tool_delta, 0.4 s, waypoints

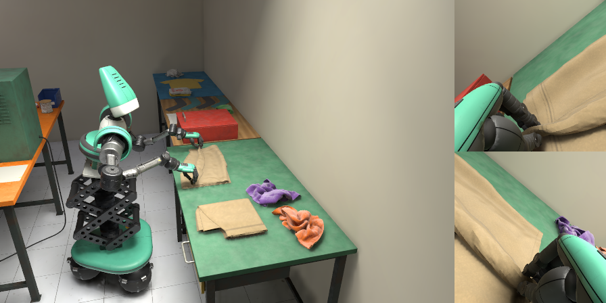R -180 1009 1734, 29 95 8, 93 -30 23, 0, tips 18 38 125, 21 52 126, 3 48 126, -12 47 121, -27 49 109. L -172 1009 2172, 40 91 11, -88 41 -22, 1, tips 14 -35 125, 21 -50 126, 6 -51 127, -12 -47 122, -27 -49 109. Base. Camera 1841, 0 43 90, 100 -1 0

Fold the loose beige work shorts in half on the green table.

R500499500500500500500t503538480i497478490m503489494r500500500l500501500 L500500500501500500499t506461481i497522490m499514492l500500500
